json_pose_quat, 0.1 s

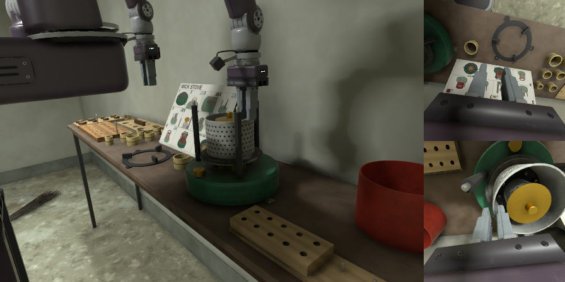R 442 -133 217, -1 0 -100, -9 100 1, 15. L 363 266 299, 0 0 -100, -1 100 0, 30. Base. Camera -36 -625 352, 57 77 -28, 80 -60 -6
{"right": {"position": [0.442, -0.133, 0.217], "rotation": [0.003, 0.045, -0.999, -0.002], "gripper": 0.015}, "left": {"position": [0.363, 0.266, 0.299], "rotation": [0.002, -0.004, 1.000, -0.001], "gripper": 0.030}, "base": [0.000, 0.000, 0.000]}

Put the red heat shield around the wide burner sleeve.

{"right": {"position": [0.454, -0.163, 0.236], "rotation": [0.004, 0.055, -0.998, -0.002], "gripper": 0.018}, "left": {"position": [0.362, 0.266, 0.299], "rotation": [0.003, -0.004, 1.000, 0.000]}}
